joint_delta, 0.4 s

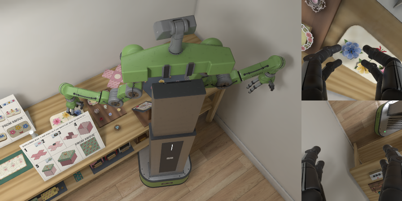R joints 90 -17 94 41 106 164 -74, 79 -608 253, 0 -1 -100, 0 100 -1, 126, tips 18 -74 147, 18 74 147, -18 74 147, -18 -74 147. L joints 79 3 29 76 128 138 15, 160 619 72, 0 0 -100, -83 55 0, 44, tips 18 30 146, 18 -30 147, -18 -30 146, -18 30 147. Torso joints 770. Base. Camera -792 218 1602, 54 -7 -84, -12 -99 0

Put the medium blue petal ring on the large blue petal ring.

Rm500500500 L510477516501510487377501t500500500i500499499m500499500r500501500 B500500500
